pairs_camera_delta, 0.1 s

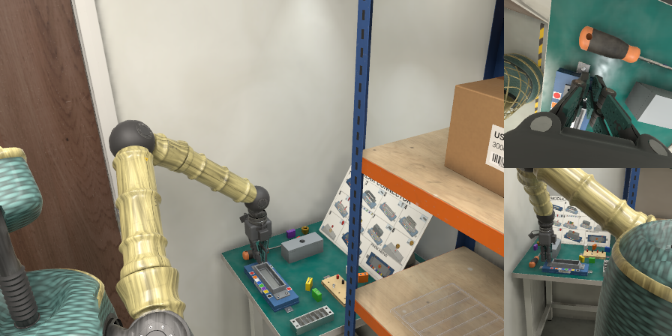R 27 309 1586, 6 90 43, 90 -23 36, 8. Camera 1009, -6 -90 -43

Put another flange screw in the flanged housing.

position x=+0 y=+3 z=+2 rotation rx=+0.1 ry=+0.0 rz=-0.1 grip=-8
